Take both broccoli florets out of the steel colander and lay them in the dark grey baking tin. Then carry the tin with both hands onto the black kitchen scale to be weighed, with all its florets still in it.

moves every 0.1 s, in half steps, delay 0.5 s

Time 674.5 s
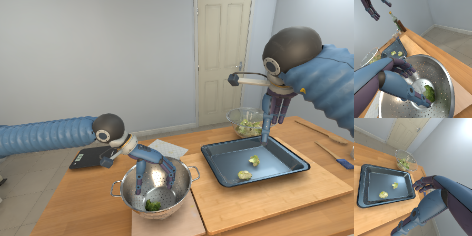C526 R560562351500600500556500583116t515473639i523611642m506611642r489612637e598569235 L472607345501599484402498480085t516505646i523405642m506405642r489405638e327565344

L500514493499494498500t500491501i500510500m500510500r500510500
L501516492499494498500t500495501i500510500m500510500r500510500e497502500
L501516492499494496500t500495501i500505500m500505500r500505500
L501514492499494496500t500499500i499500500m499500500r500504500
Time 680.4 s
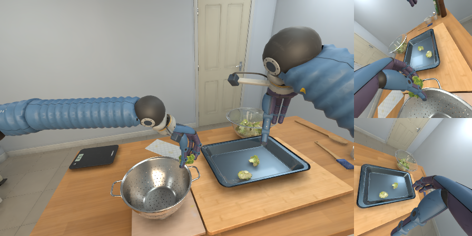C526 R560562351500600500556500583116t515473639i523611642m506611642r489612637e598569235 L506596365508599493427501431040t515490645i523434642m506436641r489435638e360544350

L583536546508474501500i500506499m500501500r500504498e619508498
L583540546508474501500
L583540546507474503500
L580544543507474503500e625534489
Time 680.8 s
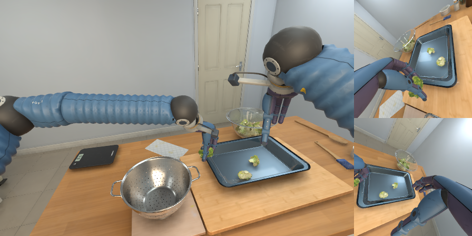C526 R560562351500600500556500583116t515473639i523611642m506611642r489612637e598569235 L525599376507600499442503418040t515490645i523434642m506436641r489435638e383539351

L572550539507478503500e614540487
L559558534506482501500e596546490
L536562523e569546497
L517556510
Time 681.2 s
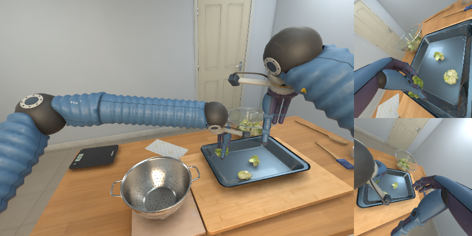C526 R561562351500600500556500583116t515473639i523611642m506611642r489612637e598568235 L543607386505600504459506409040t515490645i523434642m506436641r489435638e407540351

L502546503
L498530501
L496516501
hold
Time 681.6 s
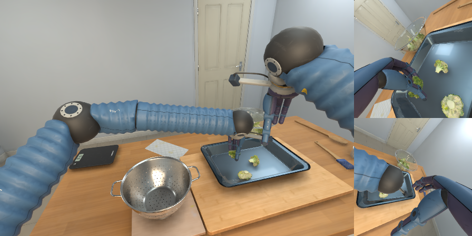C526 R561562351500600500556500583116t515473639i523611642m506611642r489612637e598569235 L559618395502600507475507403040t515490645i524434643m506436641r489435638e429547348

Lt499493501r501503499
hold
L499496498
hold
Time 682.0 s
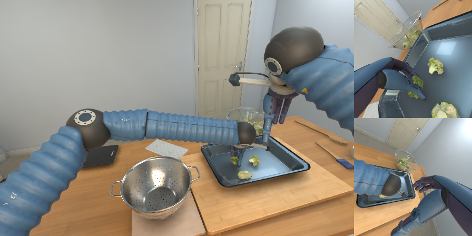C526 R561562351500600500556500583116t515473639i523611642m506611642r489612637e598568235 L562628397502600508476508403040t515490645i524434643m506436641r489435638e433552349

L496496498
L494496499
hold
hold
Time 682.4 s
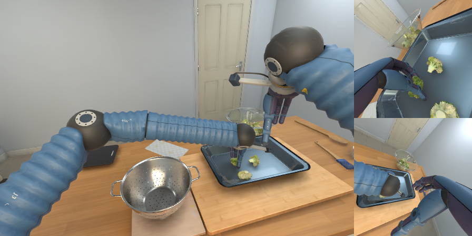C526 R561562351500600500556500583116t515473639i523611642m506611642r489612637e598569235 L561629397502600508476509403040t515490645i524434642m506436641r489435638e433553349

hold
R501500502500506503500t500503501i500497500m500497500r500497500 Lt500497500i499502499r500502499
R505504504497514507500t500506502i500493500m500493500r500493500 Lt499500500i500501500m500501500r500501500
R512512506497522510500t500509502i500490500m500490500r500490500e495494506 Lt500501500i500499500m500499500r500499500
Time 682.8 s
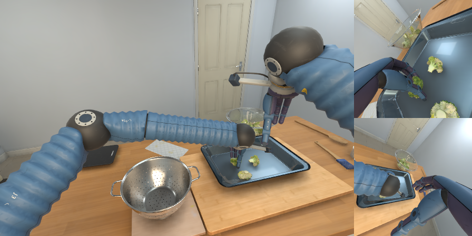C526 R561562351500600500556500583116t515473639i523611642m506611642r489612637e598569235 L561629397502600508476509403040t515490645i524434642m506436641r489435638e433553349

R519516506497528512500t500510501i500490500m500489500r500490500e498482497
R524516505495530514500t500509503i500490500m500490500r500490500e496480498 L497494500t501500500i500499500m500498500r500498500
R525520507493532515500t500508502i500490500m500490500r500490500e494480499 L497494500t500502500i500498500m500497500r500497500
R526518509494534516500t500511500i500490500m500490500r500489500e494480499 L498476501t500505499i500494500m500493500r500493500
R525516507494534516500t500512500i500490500m500489500r500489500e493476500 L497458500t500509498i500488499m500487500r500488499
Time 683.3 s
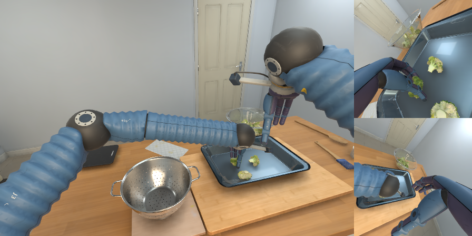C526 R561563351497600499560502580116t515476640i523607642m506608642r489608637e598569236 L561629397502600508476509403041t514491644i523434642m506436641r489435638e433553349

R524522505494534516500t500504499i500489500m500489500r500489500e494490505 L496440501498498501500t500509498i500488500m500487501r500487499
R525520507496534515500t500503500i500489500m500489500r500490500e493492507 L491424509496494501500
R525520507496534515500t500504498i500489500m500490500r500490500e494490505 L480428524487488499500t500502499r500496500
R525520507494534516500t500507499i500495500m500495500r500495500e491494511 L469444542477482499500t500499500i499499500
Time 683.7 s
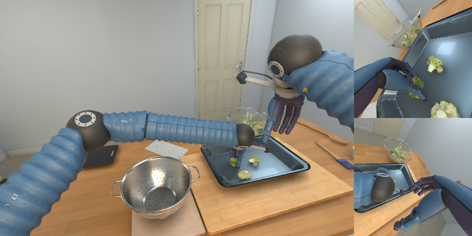C526 R566568353487599497575512565090t515488643i523593642m506594642r490594637e597564234 L561629397502600508476508403044t515492644i524432643m506434641r489433638e433553349

R525520507493532515500t500506500i500495500m500495500r500495500e490490510 L463468551473480500500
R525524507493532515500t500507501i500496500m500496500r500496500e491496511 L463486551474480501500t500498501
R524516505496534515500t500509501e493504515 L463490551476478500500
R522520504494534516500t500505501e492502513 L463494548474478499500t500499500
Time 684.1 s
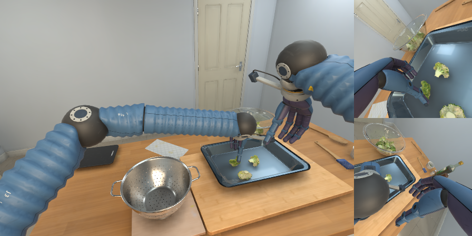C526 R571573355473596498587525543069t515495644i523579642m506579642r490580637e597560234 L561618398502600507478507403068t514502642i524419643m506419642r489419637e432548348

R524520505494534516500t500505500e489494513 L462498550473478500500
R524520505493534515500i500499500m500499500 L462500550474480501500
R525522504493534515500t500509501i500495499m500497499 L467508546477482502500
R525522504494532516500t499501500i500501500m501500500 L472508540481484501500
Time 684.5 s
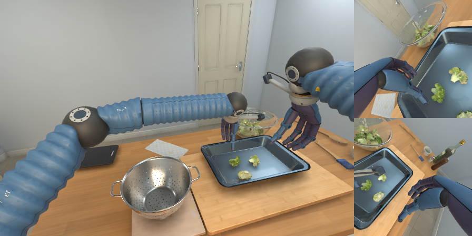C526 R577578357462592502591537519052t515504643i523571642m506571642r490572637e596557234 L554610408502599489492489401067t515501643i523418643m506419642r489418637e432550348

R525520504496532515500i500502500m500501500e496520518 L479508525486488501500m500499500
R522520504496534515500e492500513 L483504514490490500500
R521518502494534516500t500499500 L489500505
R524520502494534516500
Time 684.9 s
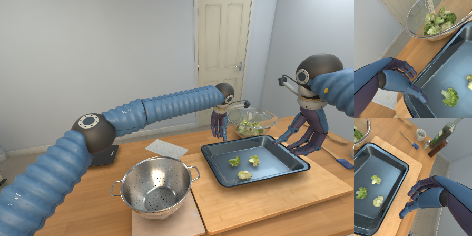C526 R581583358452587509587548494043t515512644i523569642m506570642r490571637e595557235 L546610418505595470508469405066t515500643i523418643m506419642r489418637e436557349

R522524504494532516500
R524524505493534515500
R522522504493534515500
R520518503494534516500
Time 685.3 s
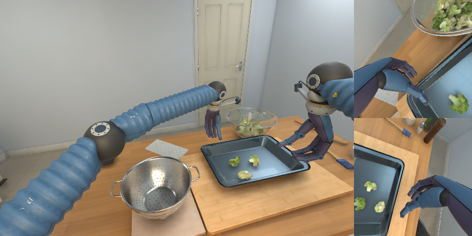C526 R587588361445582519576558471041t515513644i523570642m506570642r490571637e595559236 L542612424508591459517458411066t515500643i523418643m506418642r489418637e441563349

R521520502494534516500
R522522504494532516500
R521522505494532516500
R521522505494534516500
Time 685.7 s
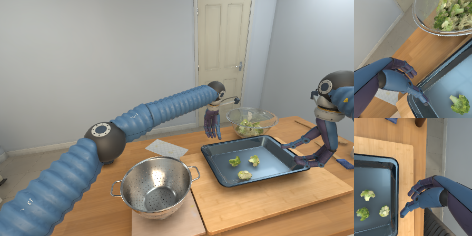C526 R592593362442576530559564451041t515513644i523570642m506570642r490571637e595563237 L542612424508591459518458411067t515500643i523418643m506418642r489418637e441563349

R521520505496534515500
R522520504496534515500
R522524504494534516500
R526524506494532516500
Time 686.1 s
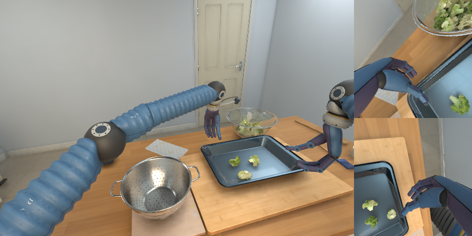C526 R597598364442570541536568436042t515513644i523570642m506570642r490571637e596568238 L542612424508591459518458411067t515500643i523418643m506418642r489418637e441563349

R529526509493530515500
R530524511495528514500
R529520509499520508500
R527516507500510503500
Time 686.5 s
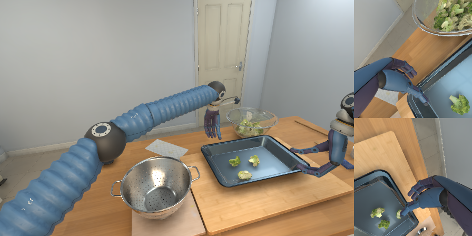C526 R603603366446565553510568427042t515513644i523570642m506570642r490571637e598573238 L542612424508591459517458411067t515500643i523418643m506418642r489418637e441563349

R515506504
hold
R496496498500500500500
hold
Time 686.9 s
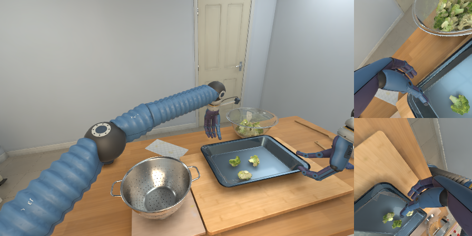C526 R610609369452562562485564425042t515513644i523570642m506570642r490571637e598578239 L542612424508591459518458411067t515500643i523418643m506418642r489418637e441563349

R496500498 L496500498t500498501i500502500m500502500r500502500
R497514500 L496514498t500495501i500505500m500505500r500505500
R496530501 L496528495i500505500m500505500
R494540502 L498540494i500505500m500505500r500505500e513524501
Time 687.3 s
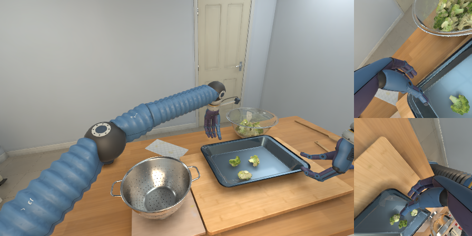C526 R614612370454561564481564425042t515513644i523570642m506570642r490571637e596580241 L542612424508591459517458411067t515500643i523418643m506418642r489418637e441563349

R494542502500502500500 L496544495t500496500i500504500m500504500r500504500
R495536506 L495536494t500499500i500502500m500501500
R494526509 L496530495t500494501i500504499m500502499r500501500
R495512506 L498514497t500498500i500500499m500501500
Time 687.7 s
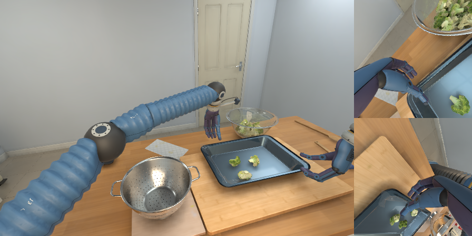C526 R614613370454561564481564425042t515513644i523570642m506570642r490571637e596580241 L542614424508591459518458411062t515498644i523420643m506420642r489420637e441563349

R496502501 L496502498t500499500
hold
Li500500501
hold
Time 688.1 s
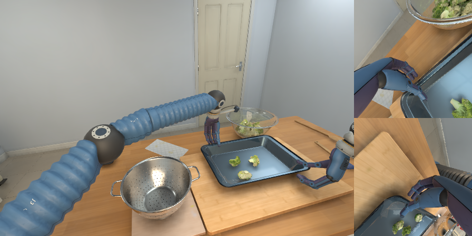C526 R614623371454561564480563425042t515513644i523570642m506570642r490571637e597585241 L542623423508591459518458411052t515493644i523426643m506426642r489425637e439566351

hold
R494496499 L496498498
R493494497
hold
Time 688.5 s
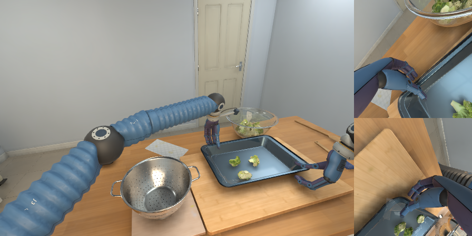C526 R613625372454561564480563425042t515513644i523570642m506570642r490571637e596586242 L542625423508591459518458411050t515491644i523426642m506426642r489425637e438567351

hold
hold
R496496498
Rt500501500i500499500m500499500r500499500 Lt500499500i500502500m500501500r500501500
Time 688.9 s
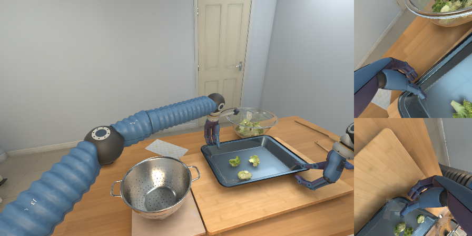C526 R613625372454561564480563425042t515513644i523570642m506570642r490571637e596586242 L542625423508591459518458411050t515491644i523426643m506426642r489425637e438567351

Rt500504500i500496500m500496500r500495500 Lt500496500i500505500m500505500r500505500
Rt500505500i500495500m500495500 Lt500495500i500506500m500505500
Rt500505500i500495500m500495500r500495500 Lt500495501i500506500m500505500r500505500
Rt500505500i500495500m500495500r500495500 Lt500495500i500506500m500505500r500505500
Rt500505500i500495500m500495500r500495500 Lt500495500i500506500m500505500r500505500
Rt500505500i500495500m500495500r500495500 Li500506500m500505500r500505500
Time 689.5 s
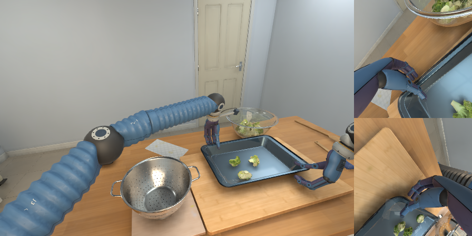C526 R613624372454561564480563425040t515513644i523569642m506569642r490570637e597586242 L542625423508591459518458411048t515491644i523428643m506427642r489426637e438567351

Rt500505500i500495500m500495500r500501500 Lt500495500i500506500m500505500r500505500
Rt500505500i500495500m500495500 Lt500495500i500506500m500505500r500505500
Rt500505500i500495500m500495500r500502500 Lt500495500i500506500m500505500r500505500
Rt500504500i500495500m500498500 Lt500495500i500506500m500505500r500505500
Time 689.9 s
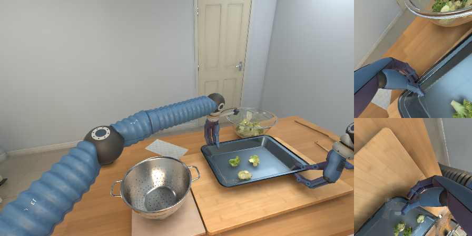C526 R613624372454561564480563425027t515520644i523562642m506562642r490563638e597586242 L542625423508591459517458411034t515484644i523436643m506434642r489433637e438567351

Rt500500499i500495500m500501500 Lt500495500i500506500m500505500r500505500
Rt500499500i500495500 Lt500495500i500506500m500505500r500505500
Ri500495500 Lt500495500i500506500m500506500r500505500
Ri500495500 Lt500501500i500506499m500506500r500505500
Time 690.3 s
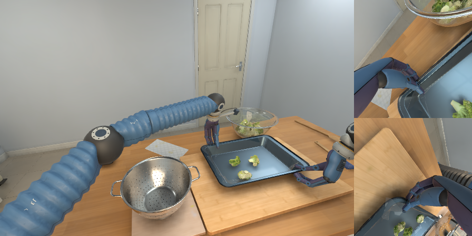C526 R613624372454561564480563425014t515526644i523556642m506556642r490564638e597586242 L542625423508591459518458411020t515478644i523444643m506441642r489440637e438567351

Ri500495500 Li500506499m500506500r500505500
Ri500495500 Li500501499m500506500r500500499
Rt501505500i499498499m500498499r500499499 Lm500506500r500499500
Rt502524498i497490494m500493497r500497499 Lt500494500i499505498m500501499r500501500
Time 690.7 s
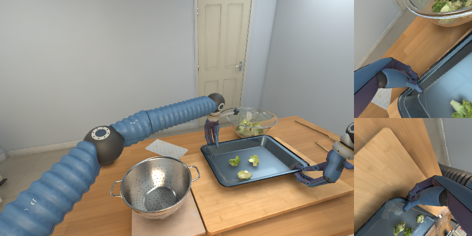C526 R613624372454561564480564425011t515527644i523549642m506557643r490564638e596586242 L542625423508591459517458411009t515473644i523451643m506447642r489446637e438567351

Rt503541493i494482489m500488495r500495498 Lt501476499i496514494m499505496r500503499
Rt504548489i493478487m499486494r500495498 Lt503458494i494521489m499510493r501506497
Rt506547488i492477487m499485494r500495499 Lt504451489i493524485m499512492r501507497
Rt508546488m499484493 L496496498i493524486r500506497
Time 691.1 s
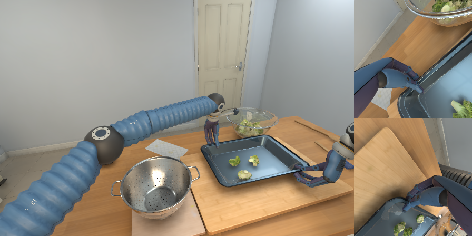C526 R613625372454561564480563425009t514526644i523544643m506557642r490564638e597586242 L542626423508591459518458411006t515475644i523454643m506455643r489449637e438567351

Lt504453489
Ri492477486r500494498 Lt505452489i492525486m499514493
hold
hold
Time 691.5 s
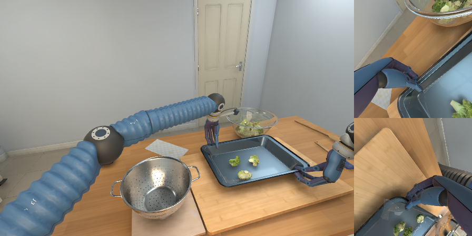C526 R613624372454561564480564425000t510534644i524543642m506555642r490561637e596586242 L542625423508591459517458411000t514470645i523455642m506455642r490450637e438567351

hold
hold
hold
hold
hold
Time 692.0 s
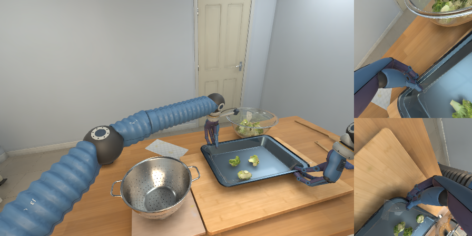C526 R613624372454561564480563425000t508535643i523542642m506554643r490561637e597586242 L542625423508591459518458411000t514469645i524455643m510455642r489451637e438567352

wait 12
R492484489 L495484494500502500500
R486470478500502500500 L493470487500504500500
R480460462500506500500e525486462 L491460477500508500500
R474458450500508500500 L489458468500510500500
R472460444501508502500 L490462465500510500500
R470464445501508502500 L489464468500508500500
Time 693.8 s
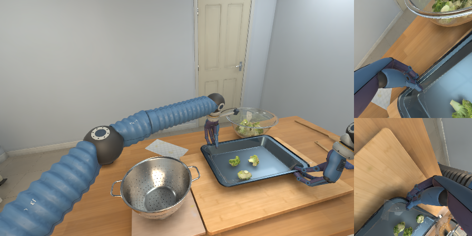C526 R613624372454561564480563425000t508535643i523543642m506554643r490561637e597586242 L542625423508591459518458411000t514469645i524455643m509455642r489451637e438567352

R471466449500508500500 L491468470500508500500
R471464449498508501500t512543490i491475485r500493497 L491466470500510500500e496486498
R469454453500506503500 L486456473500510500500e498480497
R466444460501504502500 L480446475500508500500e493480497
